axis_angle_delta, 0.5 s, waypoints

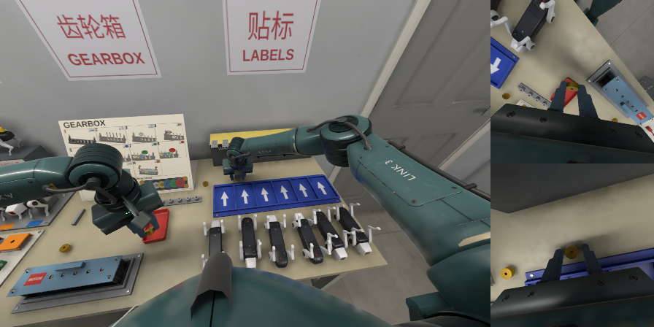R 599 -47 18, 31 0 -95, -1 -100 0, 37. L 339 200 143, 0 0 -100, -50 87 0, 22. Base. Head -8 42. Camera 112 -12 534, 74 -10 -67, -14 -99 0

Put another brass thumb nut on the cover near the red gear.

right position: 0.0 0.0 0.6; rotation: -0.01 0.00 1.00 0.7; gripper: 0.0
left position: 0.0 0.0 0.0; gripper: 0.0
head: 0.0 -0.1
